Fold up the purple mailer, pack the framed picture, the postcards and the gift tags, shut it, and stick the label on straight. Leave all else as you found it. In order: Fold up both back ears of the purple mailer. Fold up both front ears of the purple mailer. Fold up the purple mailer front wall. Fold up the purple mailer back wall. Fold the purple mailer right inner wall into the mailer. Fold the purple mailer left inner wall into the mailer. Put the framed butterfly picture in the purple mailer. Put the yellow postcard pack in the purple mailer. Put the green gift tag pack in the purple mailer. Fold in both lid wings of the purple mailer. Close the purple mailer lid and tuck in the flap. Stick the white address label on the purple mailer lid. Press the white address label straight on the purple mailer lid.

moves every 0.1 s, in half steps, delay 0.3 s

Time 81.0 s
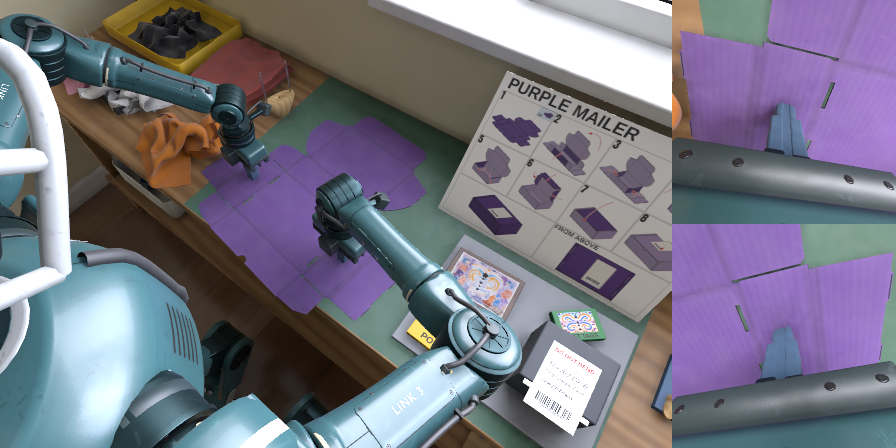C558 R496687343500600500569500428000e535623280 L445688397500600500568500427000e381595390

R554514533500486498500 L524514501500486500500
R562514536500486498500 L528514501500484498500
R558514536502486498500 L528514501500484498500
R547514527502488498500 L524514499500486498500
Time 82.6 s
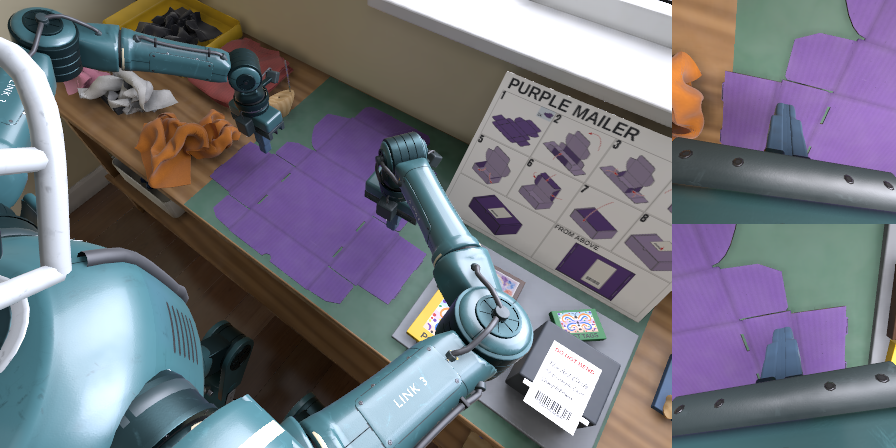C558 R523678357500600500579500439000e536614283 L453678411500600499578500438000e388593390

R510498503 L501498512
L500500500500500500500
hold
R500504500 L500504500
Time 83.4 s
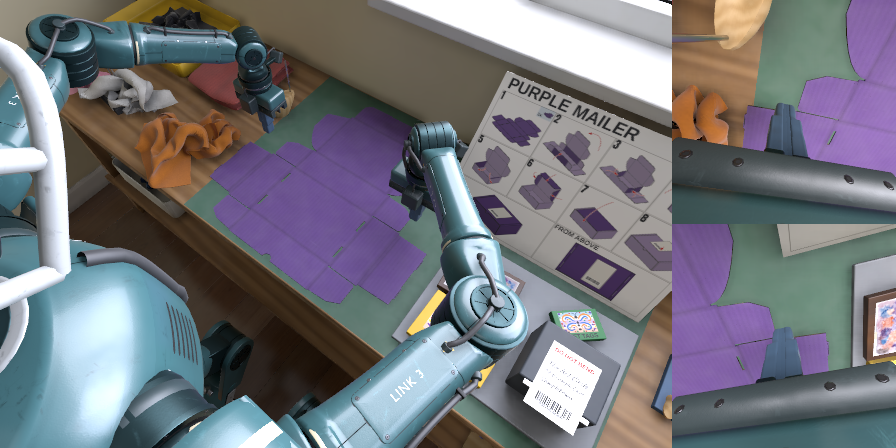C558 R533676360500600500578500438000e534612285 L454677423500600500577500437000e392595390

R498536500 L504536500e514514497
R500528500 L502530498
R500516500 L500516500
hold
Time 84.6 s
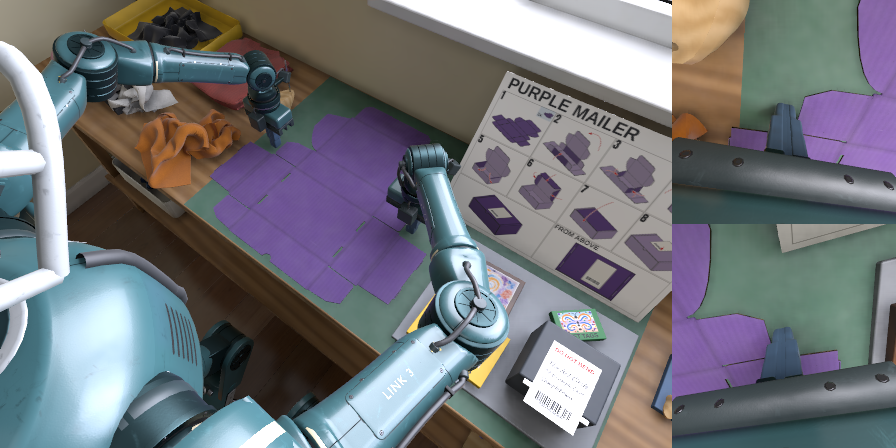C558 R532688360501600500578499437000e531618287 L457690422500600501576500435000e398602389

R489488509498498496500 L511488491505500506500
R487474509495500492500 L513474491507500507500
R483464510493500489500 L515466486507500509500
R481464512493498489500 L518466484507502511500
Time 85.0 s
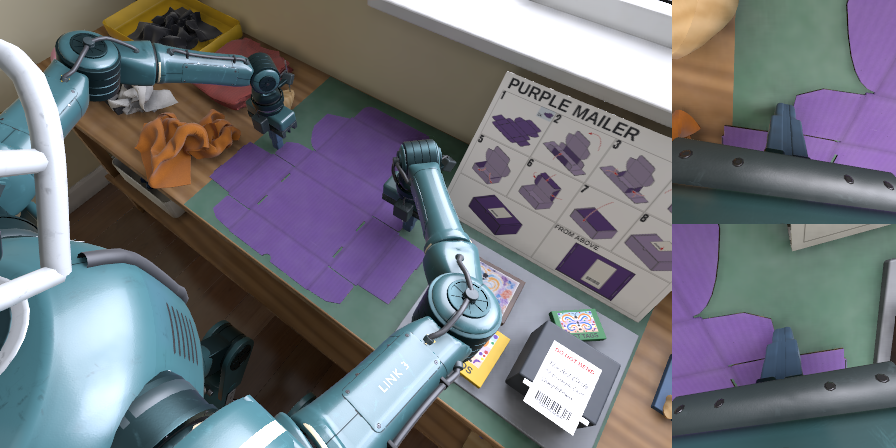C558 R531688361503600498578496437000e530618289 L458689421498600502576503435000e399601389

R483470512493498493500 L517470486507502509500
R494484503500498500500 L506484495500500500500
R507500493507498509500 L491500507493500491500
R517518486512500515500 L483520514488500485500
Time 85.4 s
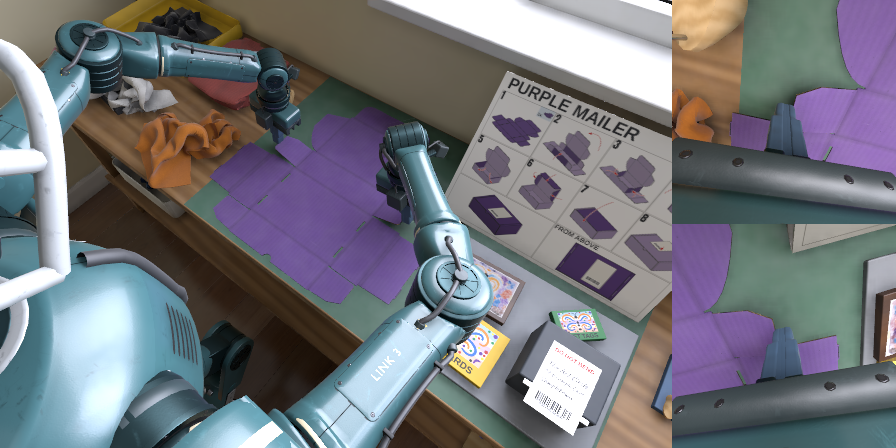C558 R530681362512599490577484438000e527613294 L459682420488599510575516436000e403596388

R519528486512500515500 L483528514488500485500
R509534491509500513500 L491534507489500487500e486522501
R502534498507500509500 L496534502493500491500e496518500
R498526502 L502524500
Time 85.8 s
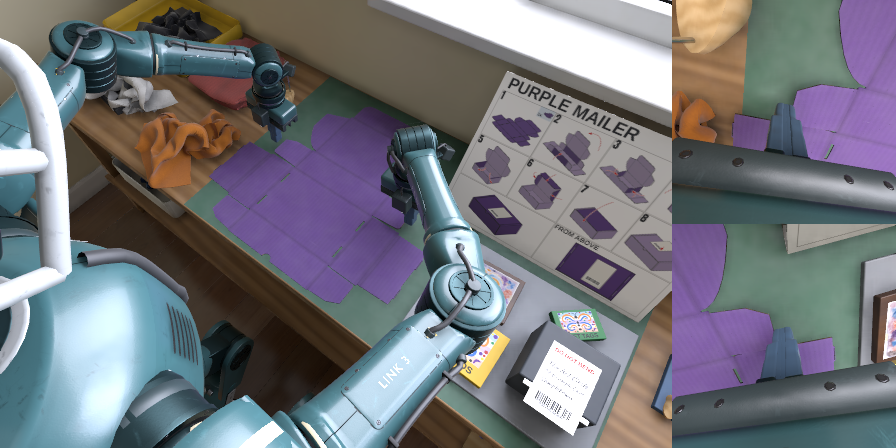C558 R532683360506600496578493437000e530614290 L458684422495600505576507435000e399597389

R496516504 L504514496498500498500
R489504509 L507506493
R482502516 L509506493
R482490516
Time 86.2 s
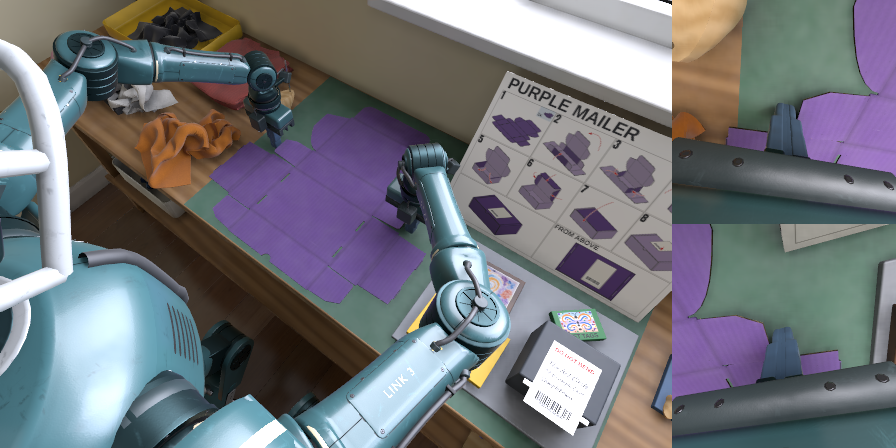C558 R532688360501600500578500437000e532618287 L457690422500600500576500435000e398602389

R487476509 L507506493
R485464512
R479462514
R474462519 L507506493500502498500
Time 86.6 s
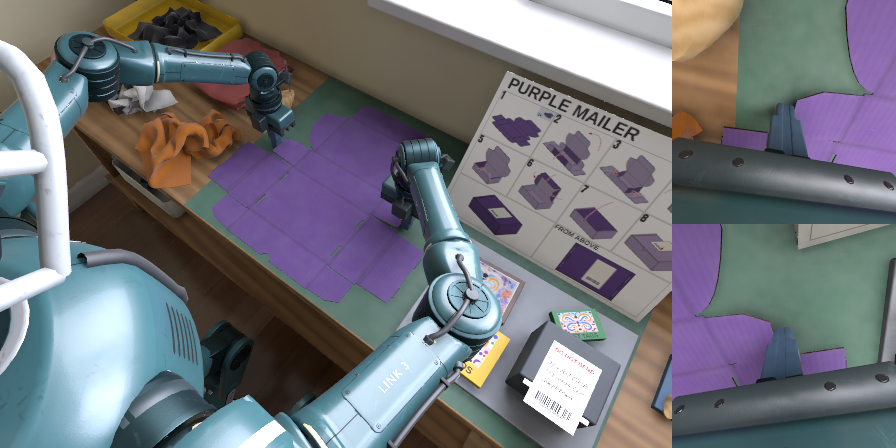C558 R530686362501600500578499437000e530617289 L457690422500600500576500435000e398602389

R466464526
R459472530503498506500
R453484535507498509500
R452498537509500511500
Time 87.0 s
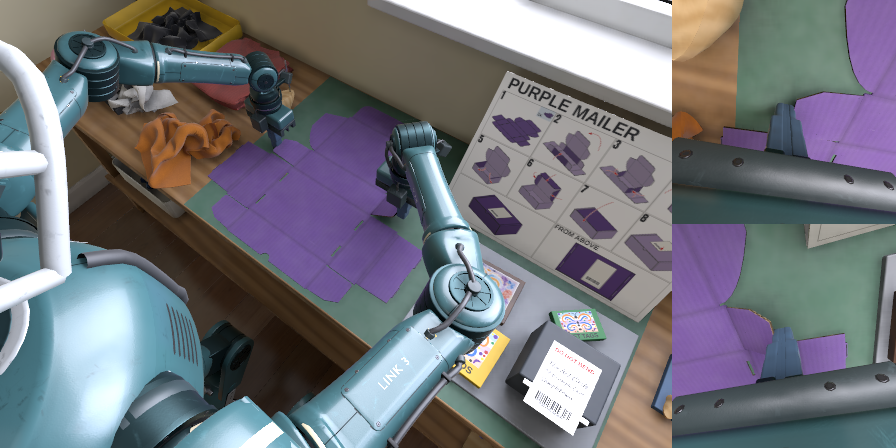C558 R527679365501600500578499437000e530614290 L457690422500600501576501435000e398602389

R450504539511500513500
R454520537512500515500
R459534534512500515500
R468544525510500515500
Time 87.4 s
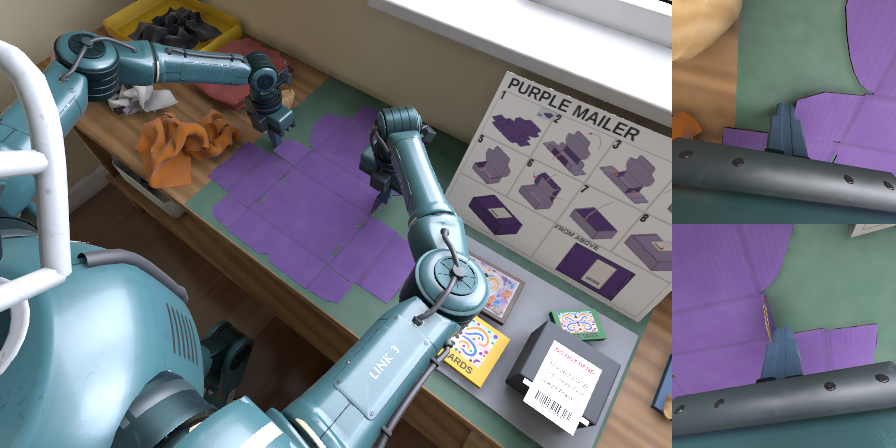C558 R516676373494600506578508437000e525613295 L457690422500600501576501435000e398602389

R476544519509498513500
R487538511507500507500
R495528507504500504500
R498516502502500502500 L509504491
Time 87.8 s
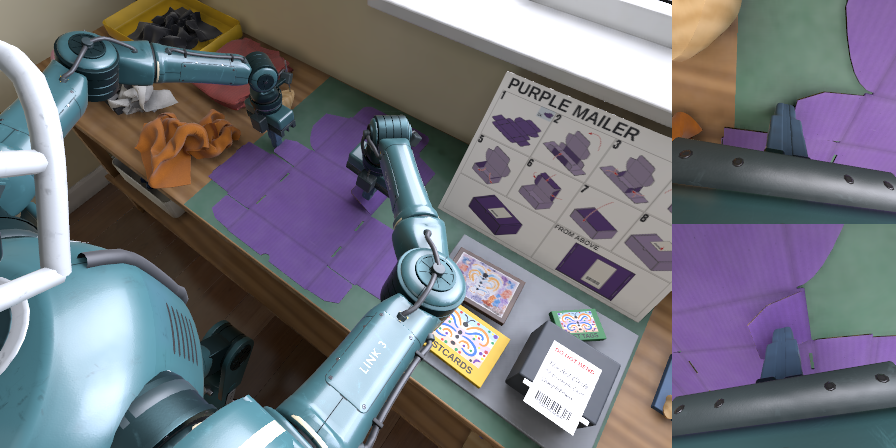C558 R509683378484598512576520438000e521617297 L458690421500600500576500435000e398602389

L515502488
L517490486
L518476484
L520466482
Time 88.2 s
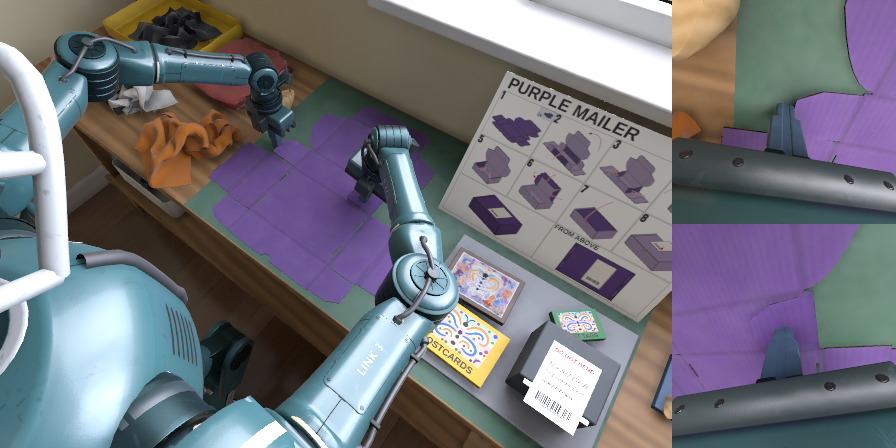C558 R508686379482597515576524439000e520621297 L458690421500600501576501435000e398602389

L526464479
L532466475
L537468468
L542476463494502497500e518486496
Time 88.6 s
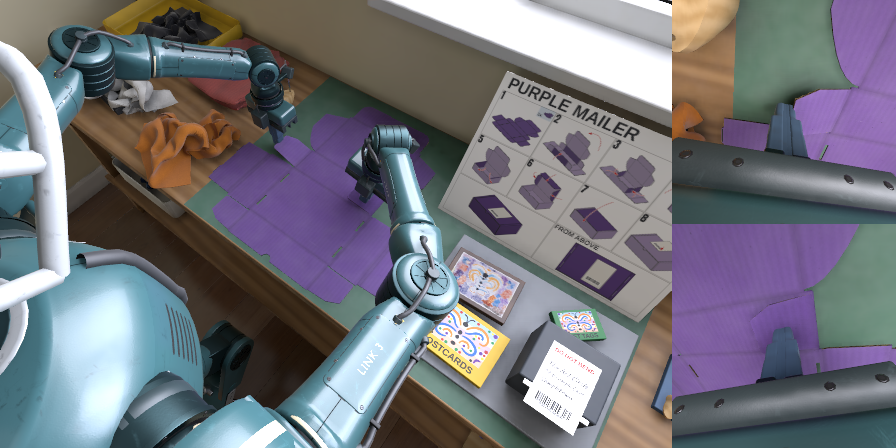C558 R508686379482597515576523439000e520620297 L460683420500600501576501435000e398598389

L546488459491502493500e522492498
L546498463491500489500
L550504461488500485500
L546522463486500485500
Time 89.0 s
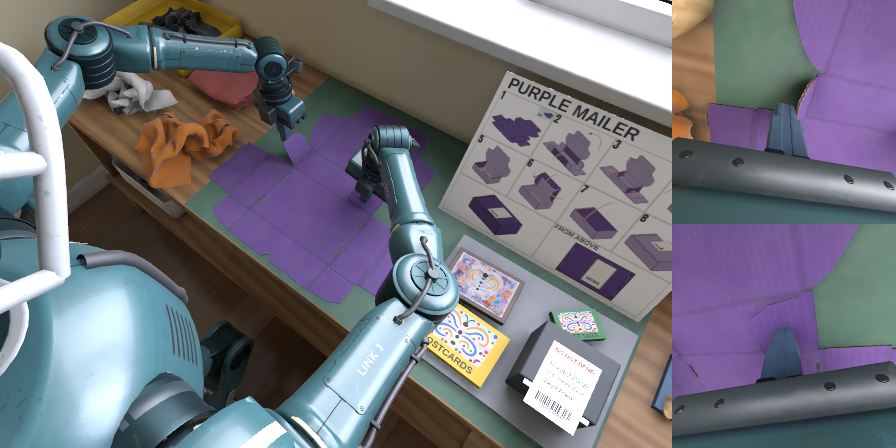C558 R508686379482597515576524439000e520621297 L466677414501600499576499435000e400595389

L543536465486500485500
L532544475489500487500
L524544483491500489500
L515540490493500493500
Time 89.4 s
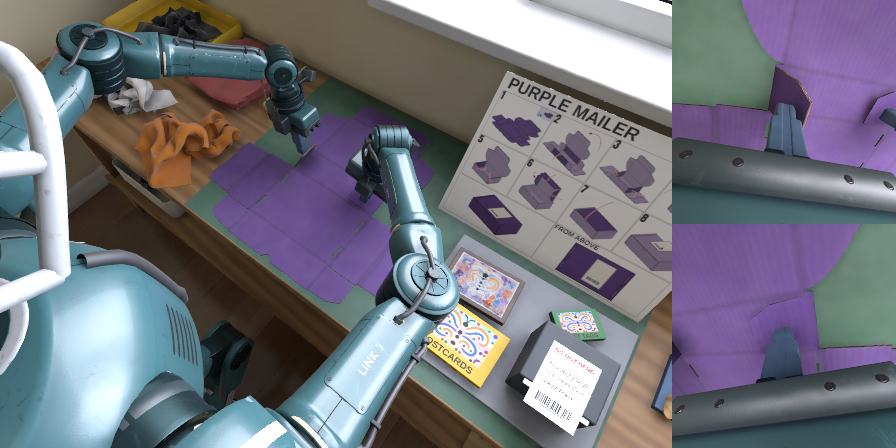C558 R508686379482597515576524439000e520620297 L477680405512599489575484436000e404599388

R498508502 L508530495497502494500
R500490500500500500500 L502518500
R504464496498500496500 L500510500
R511432491495500494500 L498492502500500502500e502486502
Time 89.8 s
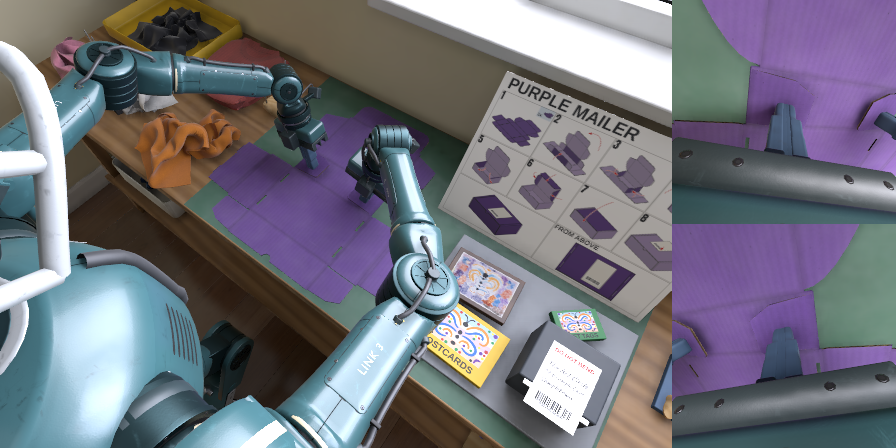C558 R508686379482597515576523439000e520620297 L480687402518597485574476437000e405605387

R512418481493500493500 L492466505502500504500
R505428447491500491500 L487430507505500506500
R493454412491500489500e559486446 L477412506507500507500
R489484391491500491500 L449426493509500511500
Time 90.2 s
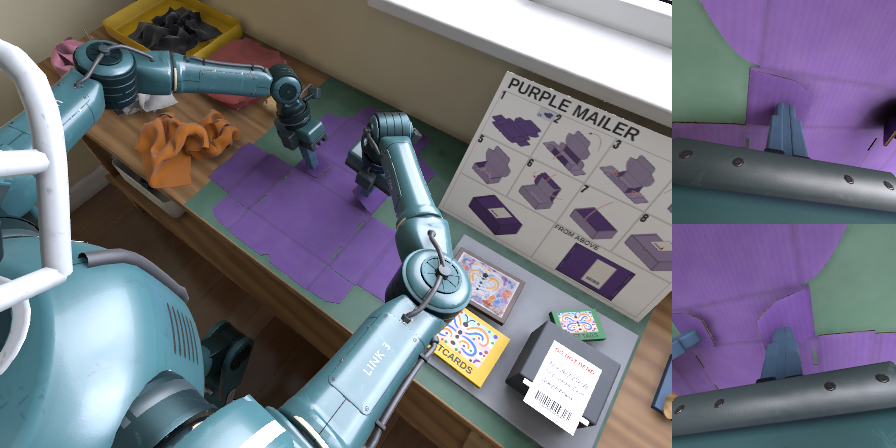C558 R509677378485598513576520439000e523617297 L480686402518597485574477437000e404605387

R486504387491500493500 L417456477509500511500
R486516385491500493500 L396486469507500511500e412464505
R486522385493500493500 L390502463505500510500e409474499
R489526391493500495500 L391516461505500510500
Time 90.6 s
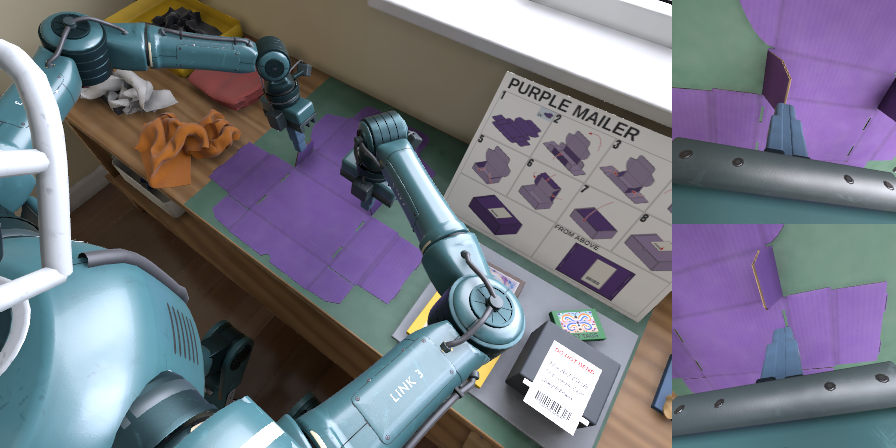C558 R508669360492599507578511438000e534613286 L472671402512599491575485435000e398594389

R489526399494500497500 L392524463505500508500
R491520416494500497500 L398526466505500508500
R493518430496500496500 L404524470505500508500
R494514444496500496500 L419520474503500506500
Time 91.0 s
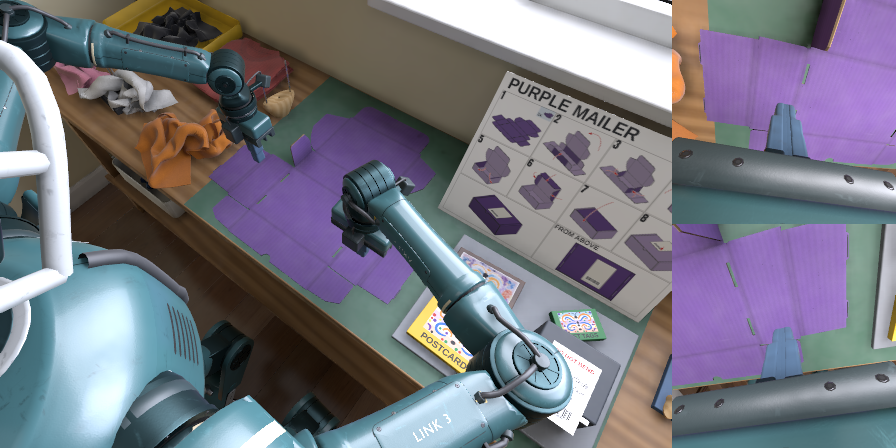C558 R505673334498600503578504438000e544615268 L446672394505600496576493435000e374589389

R493510456 L433516477503500506500
R496506476 L448514481
R499504490 L458510486500500504500e462516486
L477506492
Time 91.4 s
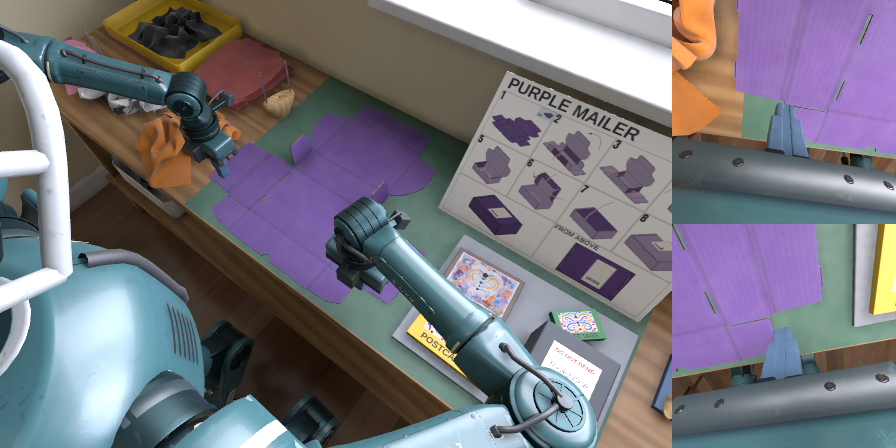C558 R503676322500600501578500438000e546616260 L429676388502600499576498435000e359591385

hold
hold
L500500500
hold
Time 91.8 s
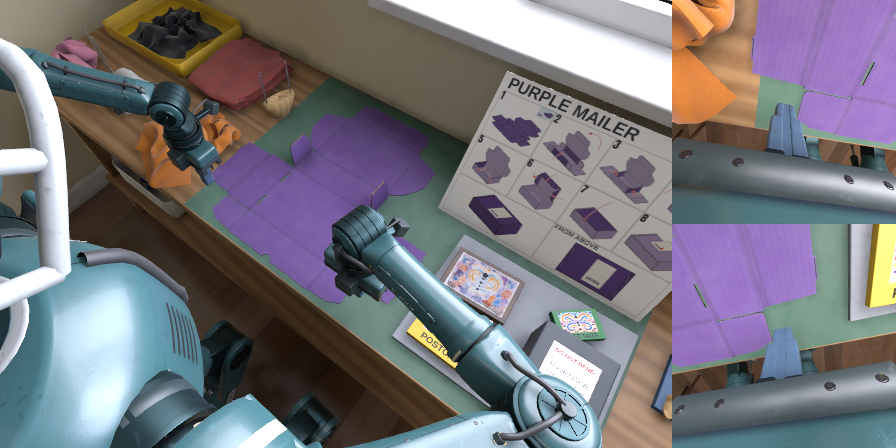C558 R503676321500600500578500438000e546616259 L423677386500600500576500435000e354593383

R498508502 L502510498
R497524506 L506526495502500500500
R493536507 L507536493
R495538507 L509538493
R494534505 L507534493
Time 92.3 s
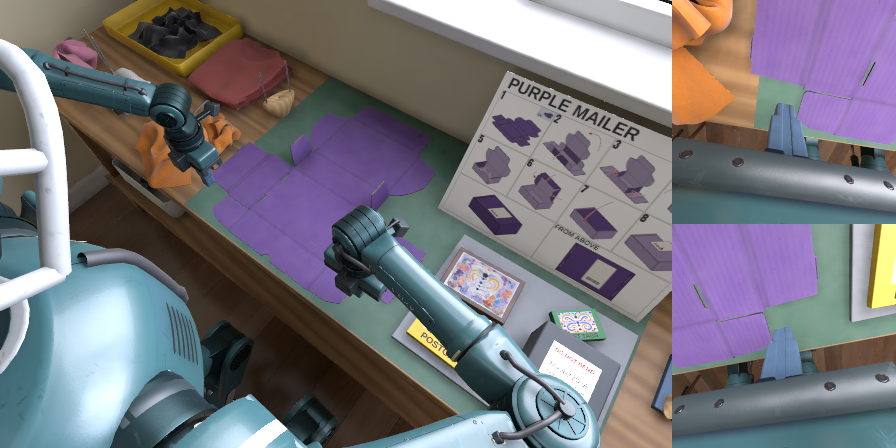C558 R503678321500600500578500438000e546617260 L424679386500600500576500435000e355594384

R496532504 L504532496
R498526502 L502526498
R498522502 L502522500
R496516504 L504516498
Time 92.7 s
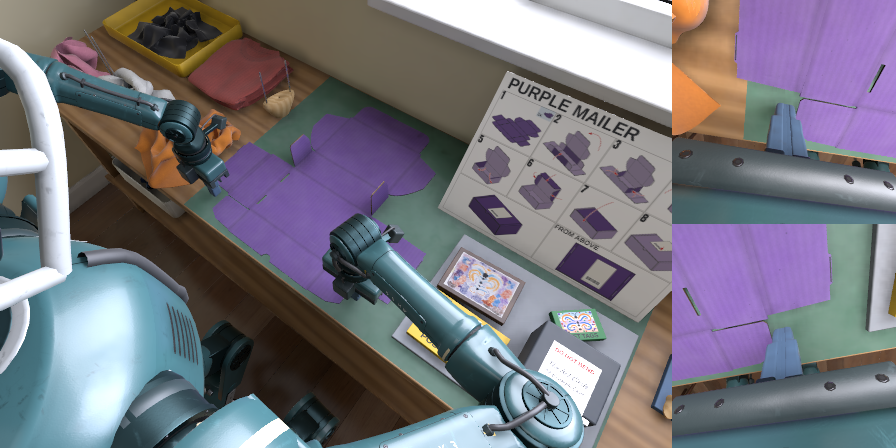C558 R502685322500600500578500438000e545620261 L425686385500600500576500435000e358596385

R493508507 L508512495
R487508509 L513512491
R481508514 L517510486
R483504514500500500500 L518506484500500498500e521496508
